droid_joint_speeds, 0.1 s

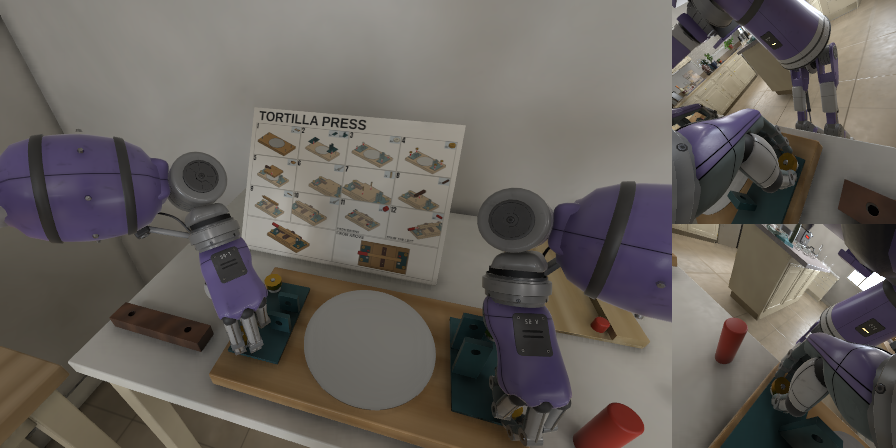R joints 116 34 -99 99 116 -104 -126, 393 -139 56, 0 -1 -100, -98 -21 0, 21, tips 15 28 124, 24 63 125, 7 65 125, -10 40 63. L joints 124 61 -109 102 128 -79 -99, 397 222 56, 0 0 -100, 65 76 0, 22, tips 15 -27 124, 24 -64 125, 6 -64 125, -10 -40 63. Torso joints 410. Base. Camera 178 22 446, 78 20 -59, 25 -97 0

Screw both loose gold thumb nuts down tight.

[0.08, 0.09, -0.14, -0.05, 0.20, 0.29, 0.32, 0.93, 0.000, 0.000, 0.000, 0.000, 0.000, 0.000, -0.007, -0.010, -0.010, 0.000, 0.000, -0.009, -0.02, -0.23, -0.01, -0.13, -0.08, -0.35, -0.42, 0.93, 0.000, -0.014, -0.011, -0.001, 0.010, -0.010, 0.001, 0.016, -0.015, 0.000, 0.000, -0.013, 0.006, 0.000, 0.000, 0.00]
